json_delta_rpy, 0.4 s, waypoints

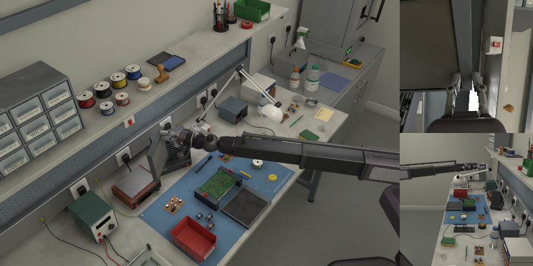R 372 1041 1271, 32 95 1, -12 3 99, 21. Camera -672 944 2223, 74 -4 -67, -8 -100 -3

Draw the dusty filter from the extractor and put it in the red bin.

{"arm": {"position": {"x": -89.9, "y": 13.1, "z": -20.4}, "rotation": {"roll": -6.0, "pitch": 1.6, "yaw": 21.8}, "grip": 0.00}}
